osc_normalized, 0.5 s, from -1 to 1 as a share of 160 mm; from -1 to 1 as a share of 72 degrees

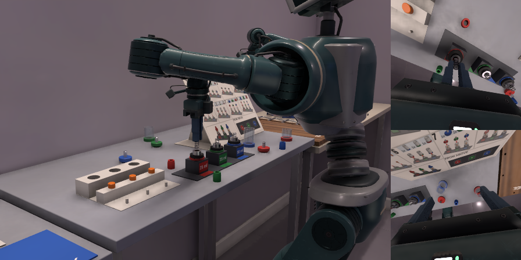R 419 -317 217, 0 0 -100, -1 -100 0, 110. L 360 141 116, 0 0 -100, 26 -96 0, 13. Base. Camera -346 1084 406, 59 -78 -22, -80 -60 0

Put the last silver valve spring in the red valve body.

[0.000, 0.000, 0.000, 0.000, 0.000, 0.000, -1.00, -0.002, 0.000, -0.079, 0.000, 0.000, 0.000, 1.00, 0.000, 0.000, 0.000]
